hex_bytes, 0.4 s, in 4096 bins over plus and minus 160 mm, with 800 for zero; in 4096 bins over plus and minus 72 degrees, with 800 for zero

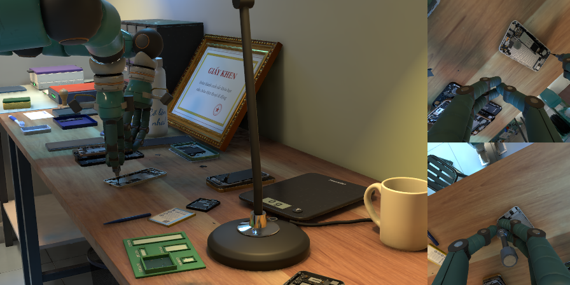R -212 329 1168, 0 100 0, -11 0 99, 3, tips 0 -10 144, 12 8 146, -12 12 145. L -202 335 1324, -20 95 -24, -33 -29 -90, 0, tips 0 4 144, 12 -4 146, -12 -5 146. Base. Camera 391, -1 25 97, 100 2 0

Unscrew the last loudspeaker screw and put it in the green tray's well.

7ED7D58018067FF37AFFF800800800800800800800800800800800800800800800FFF800800800800800800800800800800800800
